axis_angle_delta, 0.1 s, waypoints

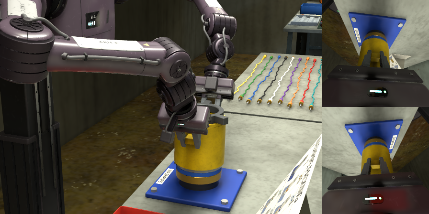R 422 -78 159, -2 58 -82, -100 -3 0, 24. L 417 91 158, 1 -57 -82, 100 3 0, 24. Camera 746 -1100 583, -35 89 -30, 93 36 0

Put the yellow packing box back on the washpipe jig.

right position: -0.2 -0.2 -1.5; rotation: -0.26 -0.10 -0.96 0.9; gripper: 0.0
left position: 0.0 0.1 -1.1; rotation: -0.69 -0.36 -0.63 0.9; gripper: 0.0
